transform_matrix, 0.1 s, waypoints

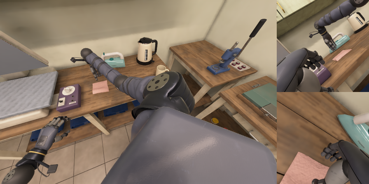R 634 -433 73, -23 29 -93, 58 -73 -37, 61, tips 15 9 125, 21 85 125, 4 85 126, -12 85 121, -28 87 109. L 507 -43 91, 23 -63 -74, -25 70 -67, 60, tips 15 -9 124, 21 -84 125, 4 -84 125, -12 -85 121, -28 -87 109. Camera 82 -67 617, 25 -54 -80, -91 -42 0
right matrix: 0.783 0.578 -0.230 0.634 0.622 -0.729 0.286 -0.433 -0.002 -0.367 -0.930 0.073; gripper: 0.061; thumb: 0.015 0.009 0.125; index: 0.021 0.085 0.125; middle: 0.004 0.085 0.126; ring: -0.012 0.085 0.121; little: -0.028 0.087 0.109
left matrix: -0.941 -0.251 0.226 0.507 -0.338 0.699 -0.630 -0.043 0.000 -0.670 -0.743 0.091; gripper: 0.060; thumb: 0.015 -0.009 0.124; index: 0.021 -0.084 0.125; middle: 0.004 -0.084 0.125; ring: -0.012 -0.085 0.121; little: -0.028 -0.087 0.109

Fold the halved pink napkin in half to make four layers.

right matrix: 0.783 0.610 -0.118 0.634 0.621 -0.770 0.145 -0.434 -0.002 -0.186 -0.982 0.121; thumb: 0.015 0.009 0.124; index: 0.021 0.085 0.126; middle: 0.004 0.085 0.125; ring: -0.013 0.085 0.122
left matrix: -0.937 -0.261 0.233 0.507 -0.350 0.696 -0.626 -0.043 0.001 -0.668 -0.744 0.091; thumb: 0.015 -0.008 0.125; index: 0.021 -0.085 0.125; little: -0.027 -0.087 0.109
